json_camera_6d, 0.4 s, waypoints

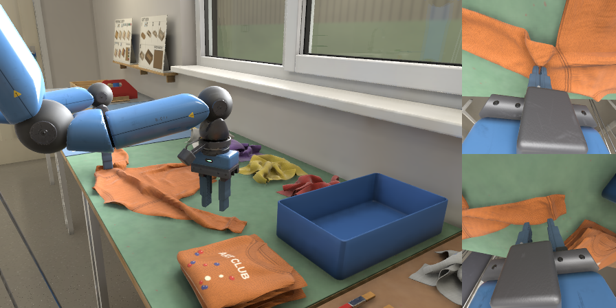R -36 109 832, -1 95 32, 89 15 -44, 35. L -397 34 1182, 0 95 32, 38 29 -88, 4. Base. Camera 1209, 0 -95 -32
{"right": {"position": [-0.036, 0.109, 0.832], "rotation": [0.462, -0.278, 0.842, 0.887, 0.152, -0.436], "gripper": 0.035}, "left": {"position": [-0.397, 0.034, 1.182], "rotation": [0.926, -0.122, 0.359, 0.379, 0.295, -0.877], "gripper": 0.004}, "base": [0.000, 0.000, 0.000]}

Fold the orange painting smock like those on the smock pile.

{"right": {"position": [-0.073, 0.106, 0.847], "rotation": [0.561, -0.259, 0.786, 0.828, 0.182, -0.531], "gripper": 0.035}, "left": {"position": [-0.396, 0.034, 1.182], "rotation": [0.925, -0.122, 0.359, 0.379, 0.294, -0.877], "gripper": 0.002}, "base": [0.000, 0.000, 0.000]}
